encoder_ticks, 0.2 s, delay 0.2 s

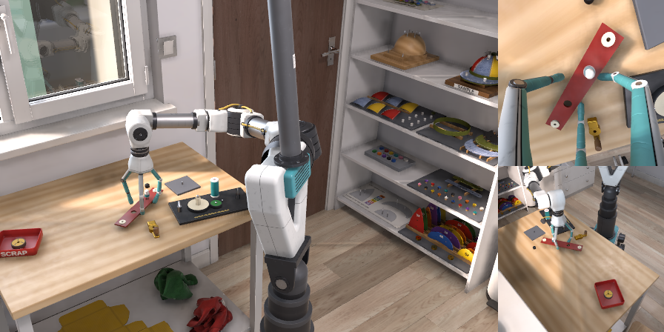R joints 80 41 -71 86 -105 95 39, 612 -170 802, 4 1 -100, -100 -5 -4, 78, tips 0 -45 199, 39 23 200, -39 23 199. Torso joints 257. Base. Camera -378 1152 1854, 35 -80 -49, -91 -41 1
2955,2515,1245,3025,855,3124,2492,78,0,-45,199,39,23,200,-39,23,199,257,0,0,2048

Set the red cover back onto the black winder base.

2955,2515,1245,3025,855,3124,2492,73,0,-37,201,39,23,200,-39,23,199,257,0,0,2048
